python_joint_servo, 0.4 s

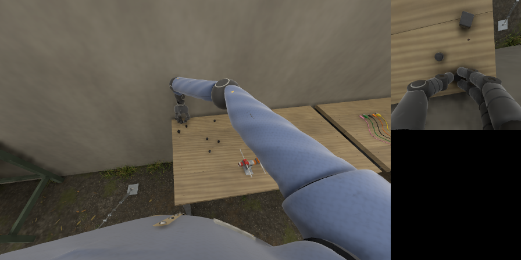R joints 80 -17 -116 36 -68 12 55, 888 241 23, 0 0 -100, -4 100 0, 7, tips 0 -16 177, 15 12 179, -15 15 179. Torso joints 864. Base. Camera 135 12 835, 63 10 -77, 16 -99 0
arm.servo_j([1.405, -0.290, -2.021, 0.625, -1.194, 0.213, 0.960])
arm.gripper.move(0.007)
arm.move_thumb(0.000, -0.016, 0.177)
arm.move_index(0.015, 0.012, 0.179)
arm.move_middle(-0.015, 0.015, 0.179)
torso.move(0.864)
base.move(0.000, 0.000, 0.000)

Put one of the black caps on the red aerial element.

arm.servo_j([1.453, -0.188, -1.967, 0.838, -1.208, 0.148, 1.008])
arm.gripper.move(0.000)
arm.move_thumb(0.000, -0.006, 0.174)
arm.move_index(0.015, 0.007, 0.176)
arm.move_middle(-0.015, 0.006, 0.176)
